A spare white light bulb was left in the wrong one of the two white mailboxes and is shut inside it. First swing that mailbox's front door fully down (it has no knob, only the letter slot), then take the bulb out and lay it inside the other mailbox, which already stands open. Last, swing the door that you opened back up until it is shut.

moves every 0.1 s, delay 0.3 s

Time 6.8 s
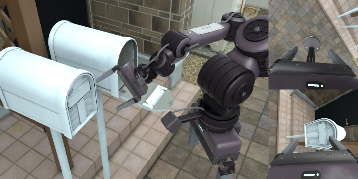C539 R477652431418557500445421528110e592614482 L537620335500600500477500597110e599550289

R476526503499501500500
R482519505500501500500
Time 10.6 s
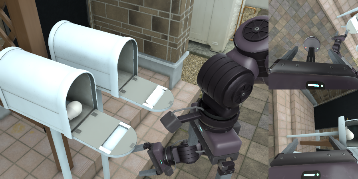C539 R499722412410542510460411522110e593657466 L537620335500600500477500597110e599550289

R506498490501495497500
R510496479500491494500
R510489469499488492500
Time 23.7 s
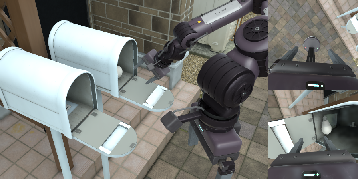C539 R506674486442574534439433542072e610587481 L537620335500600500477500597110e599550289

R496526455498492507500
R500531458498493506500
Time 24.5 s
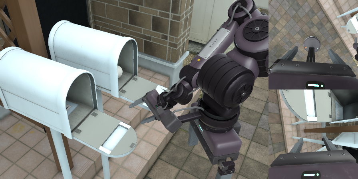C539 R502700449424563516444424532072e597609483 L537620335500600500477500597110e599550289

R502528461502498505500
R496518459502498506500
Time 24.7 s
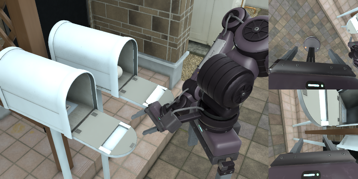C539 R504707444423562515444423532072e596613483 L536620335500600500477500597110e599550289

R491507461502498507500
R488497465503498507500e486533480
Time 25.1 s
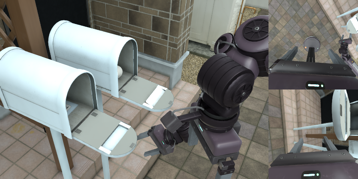C539 R505720428419557514448419528072e591636477 L537620335500600500477500597110e599550289

R496485487
R502478494501501501500
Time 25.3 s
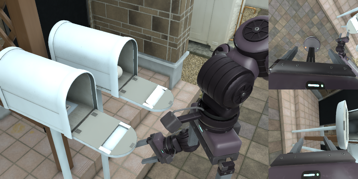C539 R502720420416552514452416526072e589644473 L537620335500600500477500597110e599550289

R504471499501502500500
R502466499501502500500
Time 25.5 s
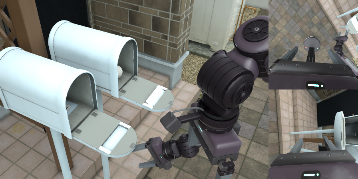C539 R499718414413548514456414524072e586648469 L536620335500600500477500597110e599550289

R499459500502502501500
R496453501502502502500
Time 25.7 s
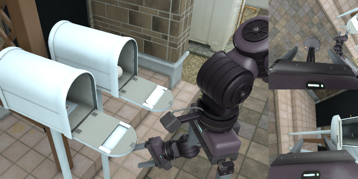C539 R500713414414548515456413524072e586646470 L536620335500600500477500597110e599550289

R492450504503503503500
R488451506504503503500
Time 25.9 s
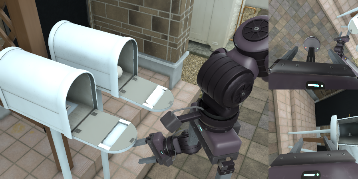C539 R500705414414548517456413524072e586643472 L537620335500600500477500597110e599550289

R483453509505504504500
R478455512505505505500
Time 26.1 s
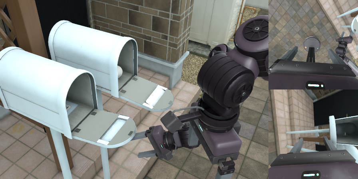C539 R499694414413546519458412523072e586639474 L537620335500600500477500597110e599550289

R473459514505506505500
R470462517506506505500
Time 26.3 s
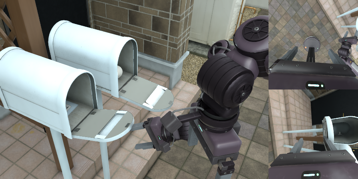C539 R495684416413544523461411521072e585637474 L536620335500600500477500597110e599550289

R466466519506506504500
R464471520505506503500
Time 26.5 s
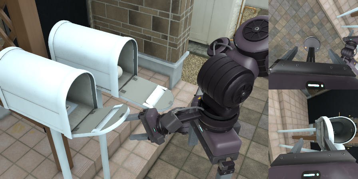C539 R490675419412540528465408520072e584636474 L537620335500600500477500597110e599550289

R462477521504506503500
R462481522503506502500
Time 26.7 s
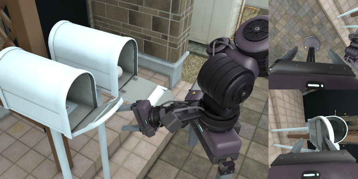C539 R482667423413535534469406517072e583637473 L537620335500600500477500597110e599550289

R467486519503505501500
R475491514
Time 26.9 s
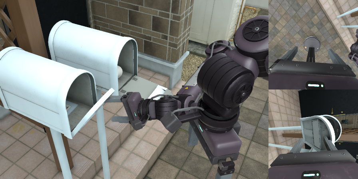C539 R476662427413533538471406516072e582638472 L537620335500600500477500597110e599550289

R482494510501502500500
R488496508
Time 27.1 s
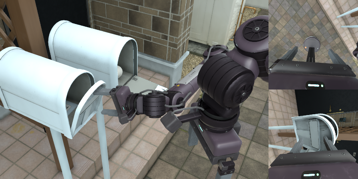C539 R465658433415531544473405515072e577642467 L536620335500600500477500597110e599550289

R489497506500501500500
R490498506500501499500
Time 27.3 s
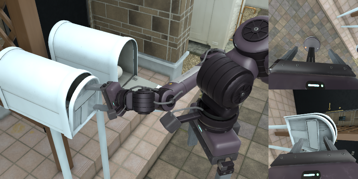C539 R461657435416530545473405514072e577643466 L536620335500600500477500597110e599550289

R494498503
hold
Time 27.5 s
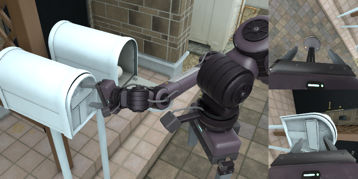C539 R457656437417530546473405514072e575645464 L536620335500600500477500597110e599550289

hold
R513499492499500500512
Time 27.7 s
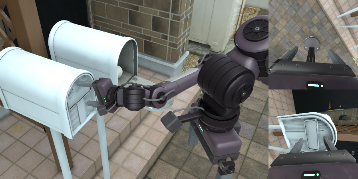C539 R454656439417531547473405514072e574646463 L537620335500600500477500597110e599550289

R527500484498499499529
R539502478498498498500
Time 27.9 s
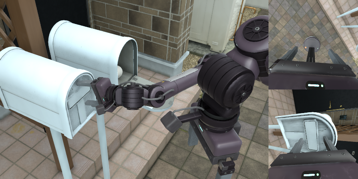C539 R454656439417531547473405514072e574646463 L537620335500600500477500597110e599550289

R543501476498498497538
R538501479
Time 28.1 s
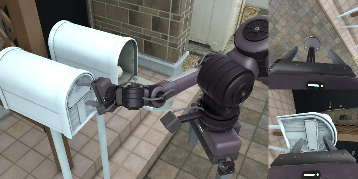C539 R457656436417532546472405515072e576645465 L536620335500600500477500597110e599550289

R528501484499499498500
R514500491
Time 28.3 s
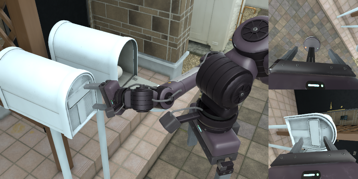C539 R466656432417534544470406516081e579643468 L536620335500600500477500597110e599550289

R505500497
hold
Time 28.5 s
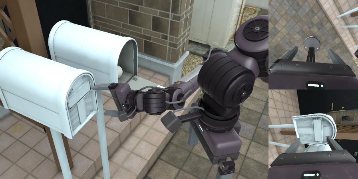C539 R474657428417536544469407517109e580641470 L537619335500600500477500597110e599550289

hold
hold
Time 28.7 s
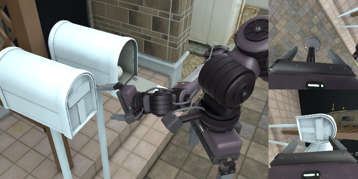C539 R476657427417537543468407517110e580641470 L537620335500600500477500597110e599550289

hold
hold
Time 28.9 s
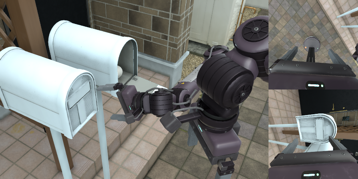C539 R476657427418537543467407517110e580641470 L536620335500600500477500597110e599550289

hold
hold
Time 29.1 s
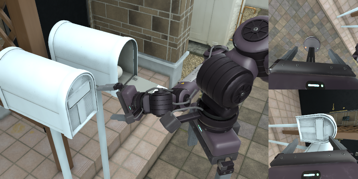C539 R476657427418537543467407517110e580641470 L536620335500600500477500597110e599550289

hold
hold
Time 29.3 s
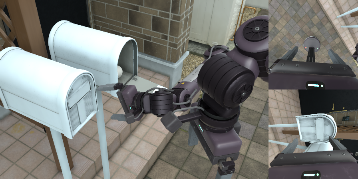C539 R476657427418537543468407517110e580641470 L537620335500600500477500597110e599550289

hold
hold
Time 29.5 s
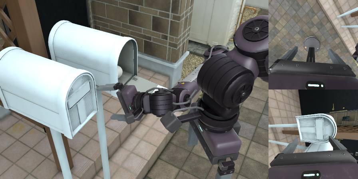C539 R476657427418537543468407517110e580641470 L536620335500600500477500597110e599550289

hold
hold
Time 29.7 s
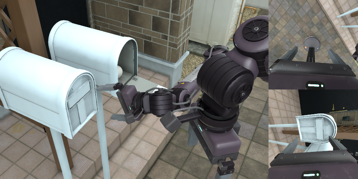C539 R476657427418537543467407517110e580641470 L536620335500600500477500597110e599550289

hold
hold
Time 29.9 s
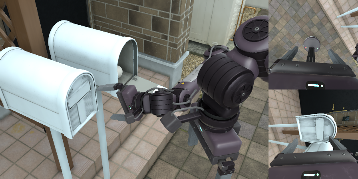C539 R476657427418537543467407517110e580641470 L537620335500600500477500597110e599550289

hold
hold
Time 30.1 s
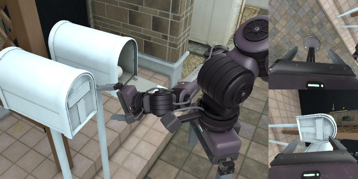C539 R476657427418537543467407517110e580641470 L537620335500600500477500597110e599550289

done
